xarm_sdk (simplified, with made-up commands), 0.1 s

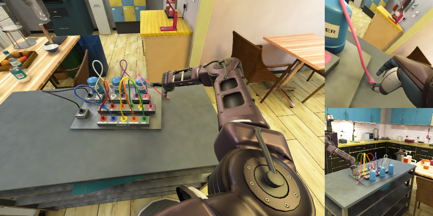R 579 -409 45, 4 4 -100, 70 -71 0, 12, tips 13 22 104, 13 57 105, 5 36 62, -8 34 55, -18 33 50. Base. Head -36 49. Camera 115 -49 585, 54 -38 -75, -58 -81 0
arm.set_servo_cartesian([578.9, -409.0, 44.9, 180.0, -3.0, 44.5])
arm.set_gripper_position(123)
arm.move_thumb(12.6, 22.4, 104.1)
arm.move_index(12.6, 57.2, 105.0)
arm.move_middle(5.4, 36.3, 62.1)
arm.move_ring(-8.2, 33.7, 55.0)
arm.move_little(-17.9, 33.2, 49.7)
base.move(0.0, 0.0, 0.0)
head.move(-35.6, 48.8)

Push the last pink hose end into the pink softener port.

arm.set_servo_cartesian([578.5, -408.1, 30.0, 180.3, -3.7, 45.6])
arm.set_gripper_position(126)
arm.move_thumb(12.6, 21.7, 104.1)
arm.move_index(12.9, 57.6, 104.9)
arm.move_middle(5.3, 36.4, 62.3)
arm.move_ring(-8.2, 33.1, 55.3)
arm.move_little(-17.4, 33.3, 49.2)
base.move(0.1, 0.1, 0.0)
